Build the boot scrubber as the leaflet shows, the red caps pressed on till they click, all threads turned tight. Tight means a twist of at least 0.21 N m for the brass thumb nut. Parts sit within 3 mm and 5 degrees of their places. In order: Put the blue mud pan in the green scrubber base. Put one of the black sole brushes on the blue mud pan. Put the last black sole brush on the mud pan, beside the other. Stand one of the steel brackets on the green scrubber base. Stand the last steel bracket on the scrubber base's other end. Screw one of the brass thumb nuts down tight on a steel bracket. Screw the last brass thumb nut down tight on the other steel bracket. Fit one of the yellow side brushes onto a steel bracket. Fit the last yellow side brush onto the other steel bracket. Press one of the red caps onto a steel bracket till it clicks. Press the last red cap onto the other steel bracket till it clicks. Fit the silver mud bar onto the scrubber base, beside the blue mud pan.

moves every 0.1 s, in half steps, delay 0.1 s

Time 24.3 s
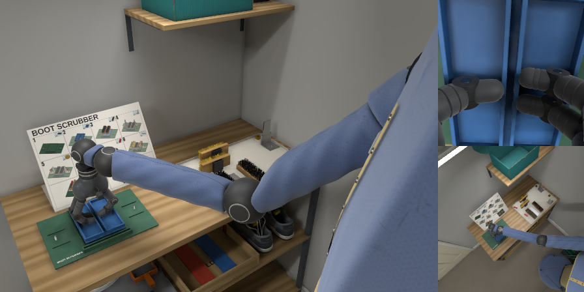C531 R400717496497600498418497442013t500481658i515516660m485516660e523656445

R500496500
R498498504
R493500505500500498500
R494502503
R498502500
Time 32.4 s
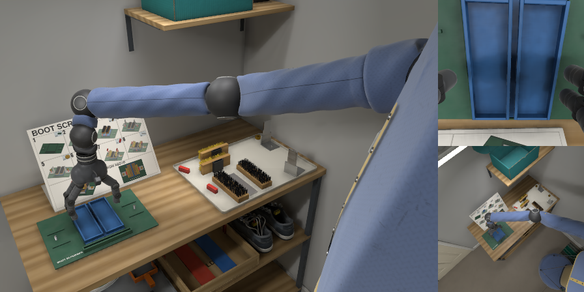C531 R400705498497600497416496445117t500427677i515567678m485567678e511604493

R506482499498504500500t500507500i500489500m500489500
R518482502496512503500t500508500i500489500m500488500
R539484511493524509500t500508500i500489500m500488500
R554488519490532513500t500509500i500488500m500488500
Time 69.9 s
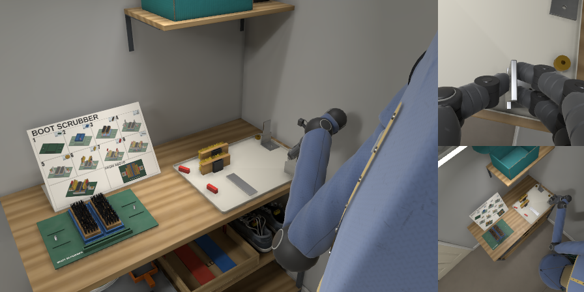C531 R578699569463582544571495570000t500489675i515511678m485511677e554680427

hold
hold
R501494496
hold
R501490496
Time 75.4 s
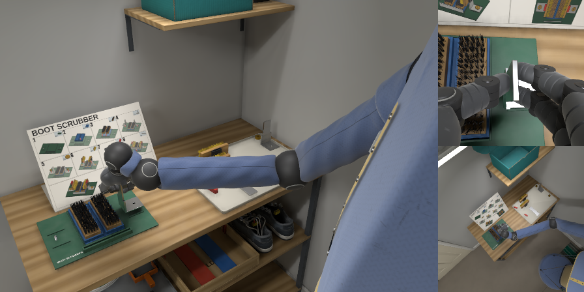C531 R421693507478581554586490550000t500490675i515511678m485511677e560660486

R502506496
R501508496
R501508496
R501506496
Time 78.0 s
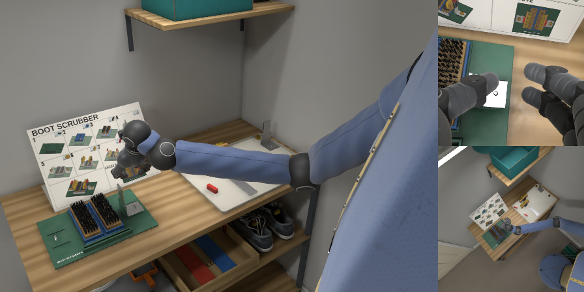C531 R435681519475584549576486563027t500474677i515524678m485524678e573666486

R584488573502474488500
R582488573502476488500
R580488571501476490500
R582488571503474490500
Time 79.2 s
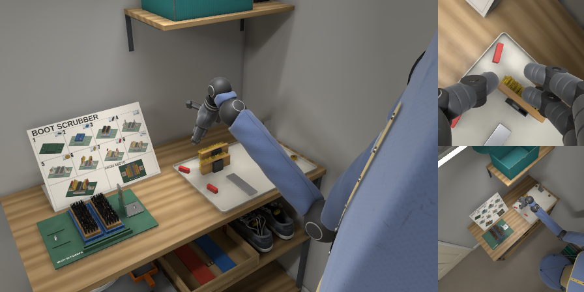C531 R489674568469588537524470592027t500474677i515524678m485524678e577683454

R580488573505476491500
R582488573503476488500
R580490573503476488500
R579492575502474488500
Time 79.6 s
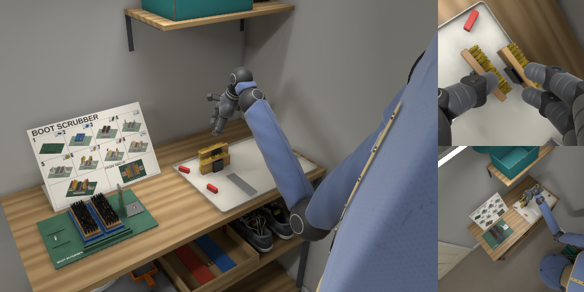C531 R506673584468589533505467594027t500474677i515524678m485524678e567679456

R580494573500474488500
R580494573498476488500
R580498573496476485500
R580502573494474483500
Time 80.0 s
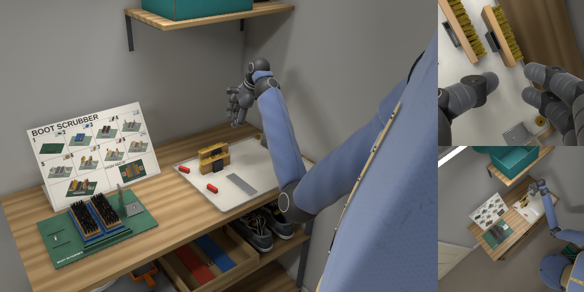C531 R523674600470592525483469594027t500474677i515524678m485524678e562671468

R582506573494474483500
R580508573492476481500
R580510571491476477500
R578512570491476477500
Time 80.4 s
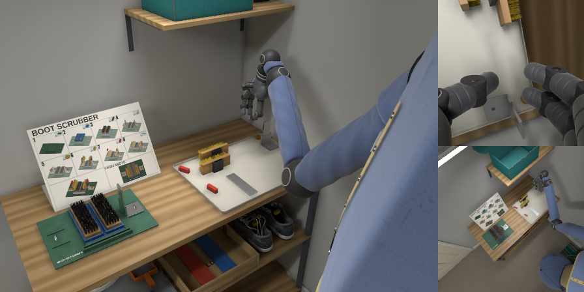C531 R541677616480597514462480590027t500474677i515524678m485524678e570663488

R572514566493476479500
R563512556494478481500
R557514547496482483500
R538520531500488488500
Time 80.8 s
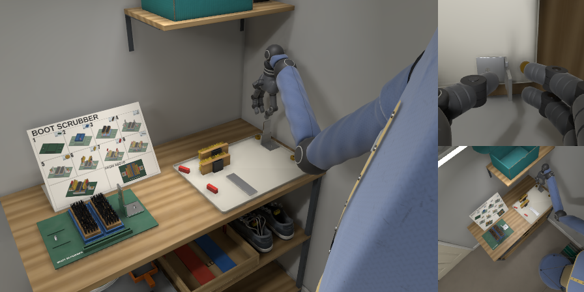C531 R555681629493600506445492583027t500474677i515524678m485524678e581655503

R524522519501492492500
R511514507
R504502501
hold
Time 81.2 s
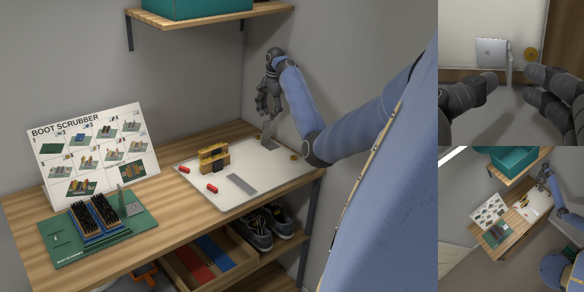C531 R558685632496600505442494581027t500474677i515524678m485524678e584654505

R501496496
R501500496t500505500i500496500m500496500
R502514496500500500500i500495500m500495500
R502530496t500505500i500495500
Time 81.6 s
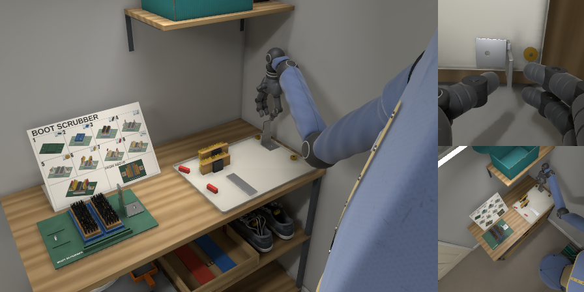C531 R559686632496600505442493581021t500478677i515521678m485521678e585654505

R502542496t500505500i500495500m500495500
R501544496t500505500i500495500m500495500
R501534496t500505500i500495500m500495500
R501524496t500505500i500495500m500495500
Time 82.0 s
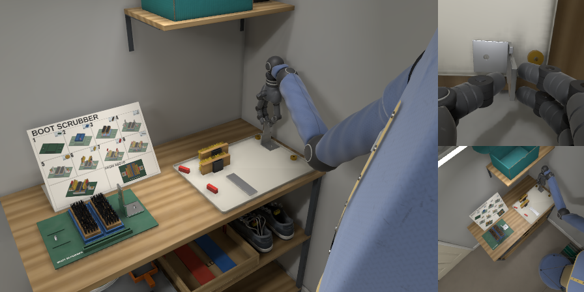C531 R559696632496600505442494581010t500484677i515515678m485516678e587656503

R501510496t500505500i500495500m500495500
Rt500505500i500499500m500495500
Rt500501500i500499500m500499500
Rt500513494i500490496m500491496
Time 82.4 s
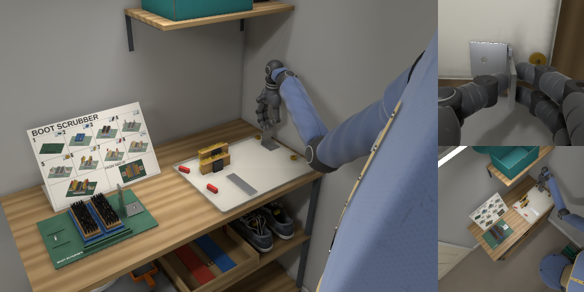C531 R559697632496600505442494581004t500487677i515513679m485513679e587657503

Rt500525486i500479490m500482491
R500496498t500533479i500473486m500474486
Rm500475487
Rt500531481i500474487m500475487
hold
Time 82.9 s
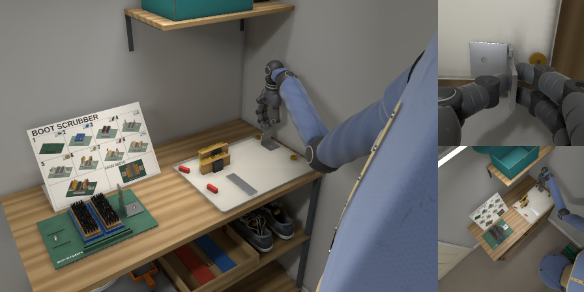C531 R559698632496600505442493581000t500489676i515511678m485511677e587657503

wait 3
R501492496
hold
hold
R500492498
hold
R499488496
R497464494
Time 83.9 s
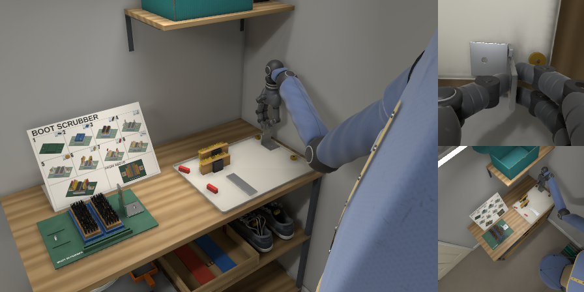C531 R559697632496600506442493581000t500489676i515511678m485511677e587657503

R491440491500502500500
R467432476498508500500
R439436458498514502500
R420452446498518504500
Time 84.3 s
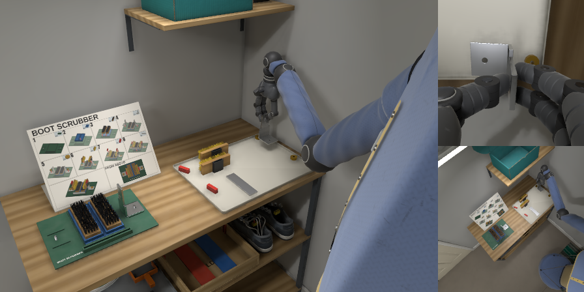C531 R551685627496600505447493584000t500489676i515511678m485511677e582656501

R414470443498520504500
R409482438498520504500
R411484440498520504500e457506472
R411484440498520504500
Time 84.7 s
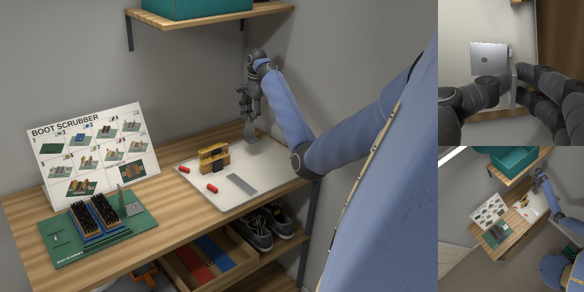C531 R533681615494600505460493591000t500489676i515511678m485511677e573660494

R409482438498520504500
R411484438499522506500
R413484439499520506500
R411482438499520506500
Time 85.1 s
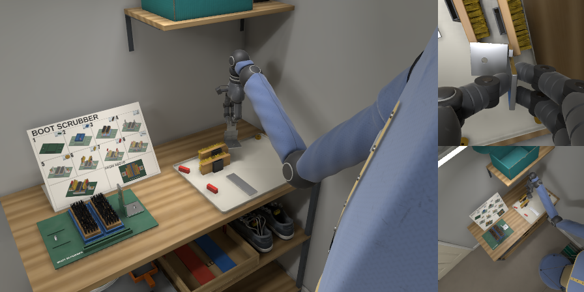C531 R513679602492599505475493597000t500489676i515511678m485511677e566662487

R411482440499520504500
R411484438499522504500
R411484438499520506500
R411482440499520506500
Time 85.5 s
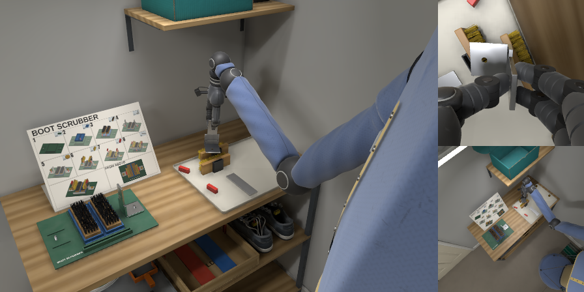C531 R493676590490599507490492599000t500489676i515511678m485511677e561663482

R409482438499520506500
R411482438499522504500
R413482439501522504500
R411482438501520506500
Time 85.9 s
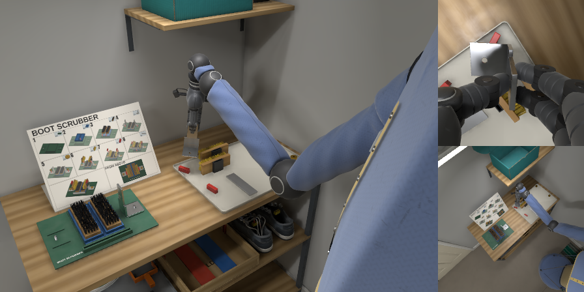C531 R474674578488599509507491599000t500489676i515511678m485511677e556663478

R409484436499520506500
R411482438499520506500
R411482438501520506500
R413484437501520504500
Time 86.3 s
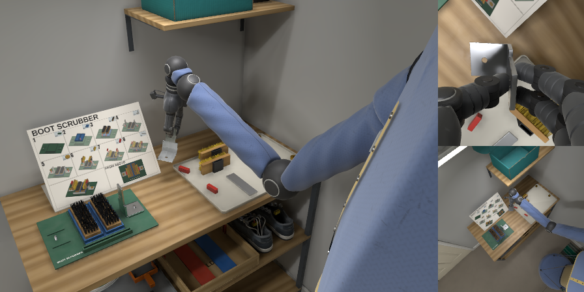C531 R454671565486598512522492597000t500489676i515511678m485511677e550661476

R416486433501520504500
R416488431501520504500
R418488429500520502500
R418490427500522502500
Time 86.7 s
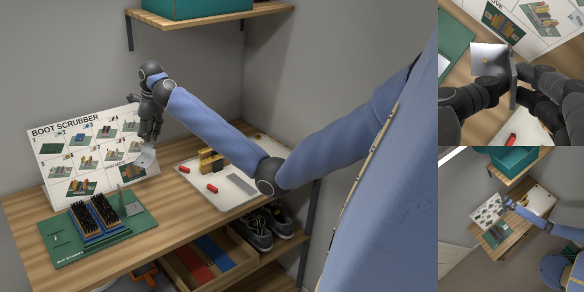C531 R436670551487598514537491593000t500489676i515511678m485511677e543658475

R419494423500522500500
R423494422500520500500
R425496420498520500500
R430500417496520499500
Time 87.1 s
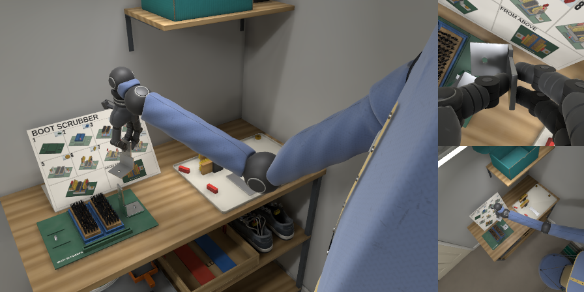C531 R418670534491598516551491585000t500489676i515511678m485511677e534652473

R432502415496520498500
R435504411496520498500
R439506410494520497500
R441508408495520495500
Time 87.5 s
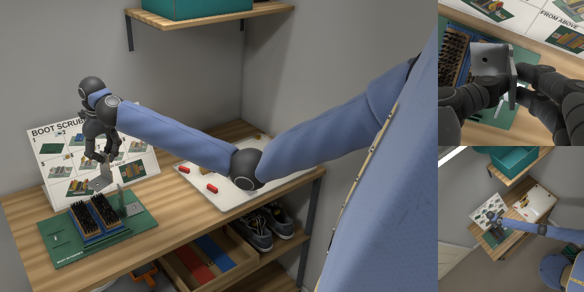C531 R404672516496599514564492577000t500489676i515511678m485511677e523646467

R443510406495520495500
R445512406493520495500
R445512406493520495500
R447512411492520497500
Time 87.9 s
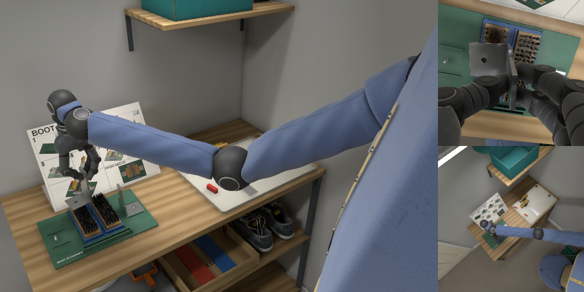C531 R392676497502600509574492567000t500489676i515511678m485511677e511639457

R450518415492518497500
R462528431494514497500
R472536448496510499500e468478454
R487542472498506500500e482490467
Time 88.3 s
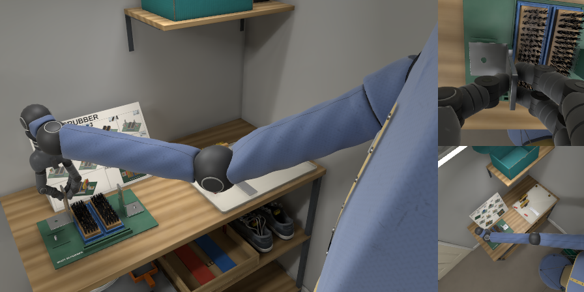C531 R383683482506600504581493558000t500489676i515511678m485511677e502633447

R496538487
R501520496
hold
hold
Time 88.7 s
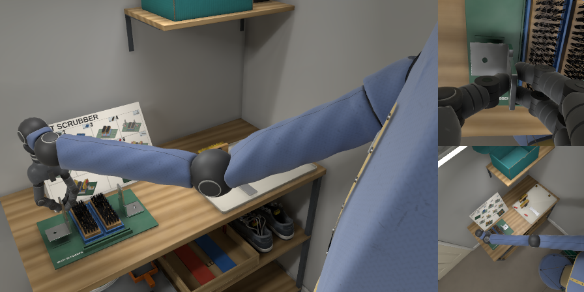C531 R382689480506600504581493558000t500489676i515511678m485511677e502633444

R502494498
hold
hold
R502496498
R502498498
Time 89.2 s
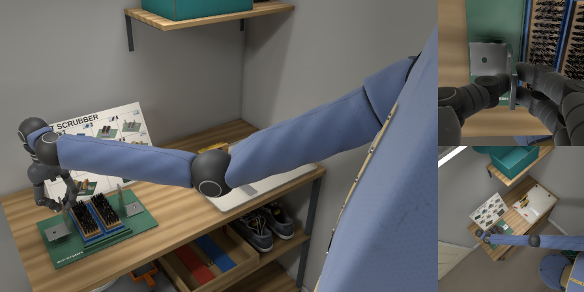C531 R382689480505600504581493558000t500489676i515511678m485511677e502634444

hold
hold
hold
R502496498
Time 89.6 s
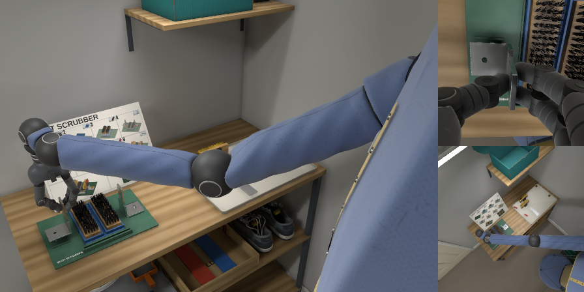C531 R382690481505600504581493558000t500489676i515511678m485511677e502634444

R502498500500500502500
R500502500
R500504498
R501504496
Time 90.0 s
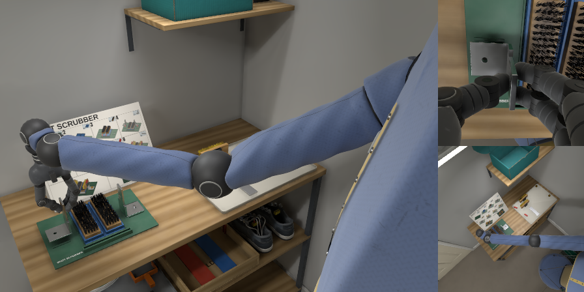C531 R382691481505600503582494558000t500489676i515511678m485511677e502634444

R502506496
R502506498
R502506498
R500504498
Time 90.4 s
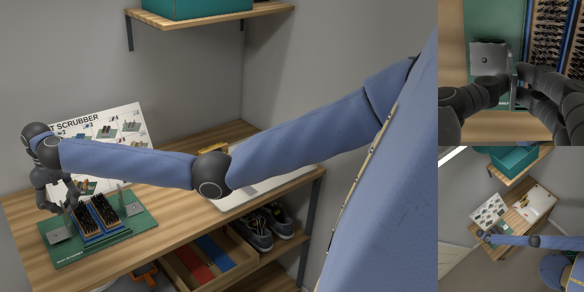C531 R382694481505600503581494558000t500489676i515511678m485511677e502634443

R502506498
R502506498
R502506496
R501502496
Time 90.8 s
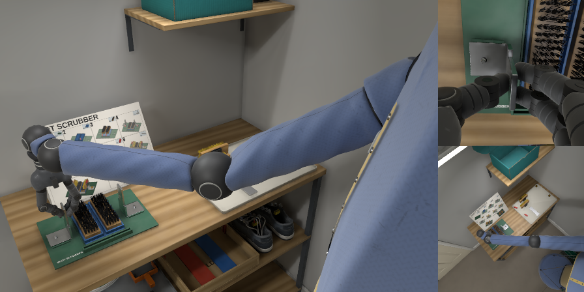C531 R382696481505600503581494558000t500489676i515511678m485511677e502635442

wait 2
Rt500524487i500479490m500480491
Rt500508496i500493497m500493497
Rt500499500i500501500m500501500
R502494498t500498500i500502500m500502500
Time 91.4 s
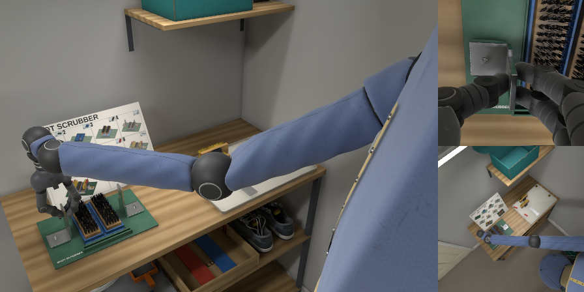C531 R382696481505600503581494558002t500488676i515512678m485512678e502635442

Rt500498500i500503500m500503500
Rt500497500i500504500m500504500
R502492498t500487500i500512500m500512500
R502486498t500482500i500516500m500515500
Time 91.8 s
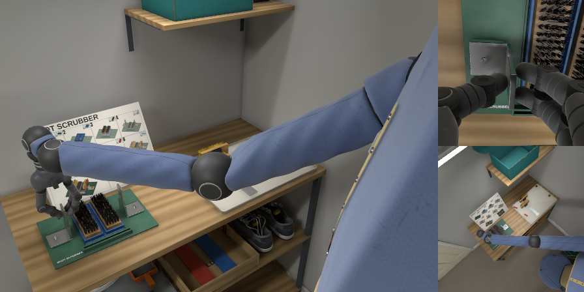C531 R382696481505600503581494558013t500482676i515517678m485517678e502635442

R504462501t500486500m500513500
R509440505502498502500
R530434530509492505500
R556448553515484506500
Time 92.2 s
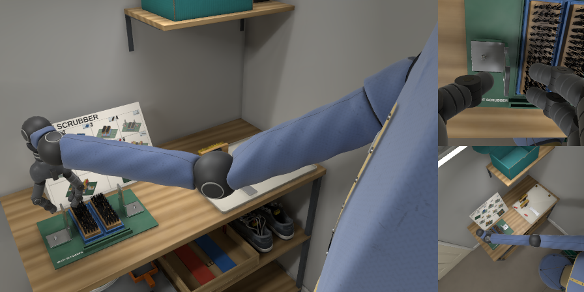C531 R385686484502600507580494560039t500468676i515530678m485530678e506638448

R574470572517480508500
R579488578519478512500
R581498579519478512500
R581498579519478512500
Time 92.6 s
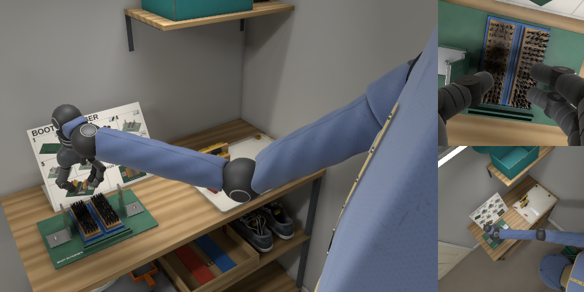C531 R400682500492598520570492571040t500468676i515530678m485530678e526652461

R581498579518476514500
R581498577518476514500
R583500575515478512500
R587502574513478512500
